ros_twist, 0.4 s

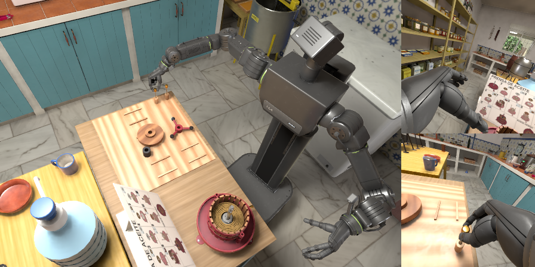R 330 -607 912, 28 35 -90, 77 -63 -1, 3, tips 13 28 104, 15 50 106, 5 36 60, -8 34 53, -18 33 48. L 485 344 1148, 49 -73 -49, -86 -49 -12, 81, tips 13 10 103, 18 -89 104, 3 -89 105, -11 -90 102, -24 -88 86. Base. Camera 907 260 1960, -44 -39 -81, -73 68 6

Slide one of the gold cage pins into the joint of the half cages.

right_twist: {linear: {x: 0.005, y: 0.012, z: 0.124}, angular: {x: 0.00, y: 0.00, z: 0.01}}
right_gripper: {position: 0.000}
right_thumb: {thumb_x: -0.001, thumb_y: -0.026, thumb_z: 0.009}
right_index: {index_x: -0.003, index_y: 0.022, index_z: 0.010}
right_middle: {middle_x: 0.000, middle_y: 0.000, middle_z: -0.006}
right_ring: {ring_x: 0.000, ring_y: 0.000, ring_z: -0.005}
right_little: {little_x: -0.001, little_y: 0.000, little_z: -0.006}
left_twist: {linear: {x: 0.000, y: 0.000, z: 0.000}, angular: {x: 0.00, y: 0.00, z: 0.00}}
left_gripper: {position: 0.081}
left_thumb: {thumb_x: 0.000, thumb_y: 0.000, thumb_z: 0.000}
left_index: {index_x: 0.000, index_y: 0.000, index_z: 0.000}
left_middle: {middle_x: 0.000, middle_y: 0.000, middle_z: 0.000}
left_ring: {ring_x: 0.000, ring_y: 0.000, ring_z: 0.000}
left_little: {little_x: 0.000, little_y: 0.000, little_z: 0.000}
cmd_vel: {linear: {x: 0.000, y: 0.000}, angular: {z: 0.000}}
